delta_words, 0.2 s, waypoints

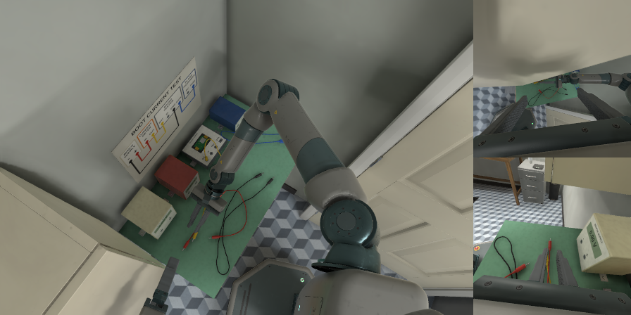R -131 1232 222, -42 71 -57, -81 -1 58, 22. L -154 831 9, 8 76 64, 37 -62 69, 128. Base. Camera 1311, 2 92 38, 100 -3 0

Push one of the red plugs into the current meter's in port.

R left 5 down 25 near 11 ccw 4 tipright 1 L right 0 tipaway 0 B500500500
